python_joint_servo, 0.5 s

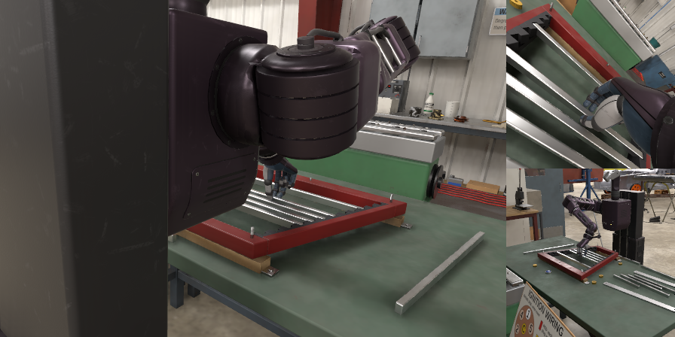R joints 106 0 -123 113 56 -70 126, 435 88 52, 0 2 -100, 100 -1 0, 15, tips 12 26 105, 20 53 106, 5 53 105, -9 34 52, -18 33 47. Torso joints 651. Base. Camera -241 -324 335, 79 56 -27, 59 -80 7
arm.servo_j([1.856, -0.006, -2.151, 1.969, 0.977, -1.224, 2.206])
arm.gripper.move(0.015)
arm.move_thumb(0.012, 0.026, 0.105)
arm.move_index(0.020, 0.053, 0.106)
arm.move_middle(0.005, 0.053, 0.105)
arm.move_ring(-0.009, 0.034, 0.052)
arm.move_little(-0.018, 0.033, 0.047)
torso.move(0.651)
base.move(0.000, 0.000, 0.000)

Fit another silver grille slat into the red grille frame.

arm.servo_j([2.000, 0.117, -2.107, 2.077, 1.054, -1.174, 2.064])
arm.move_ring(-0.009, 0.035, 0.055)
arm.move_little(-0.018, 0.032, 0.049)
